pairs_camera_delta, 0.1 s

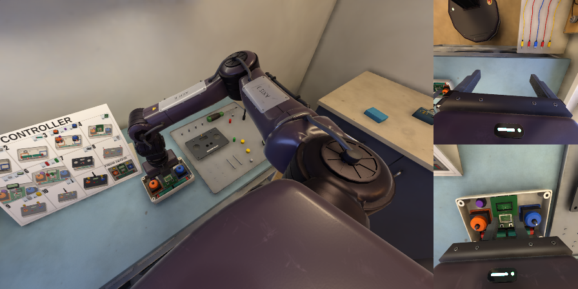R -196 127 680, 0 62 79, 81 -46 36, 34. L -397 319 277, 0 62 78, -85 41 -33, 110. Base. Head -46 52. Camera 649, 0 -62 -78

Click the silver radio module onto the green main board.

R: position x=+15 y=-25 z=-21 rotation rx=+0.0 ry=+2.7 rz=+3.7 | L: position x=+0 y=+0 z=+0 | base forward=+0 left=+0 turn_left=+0.0
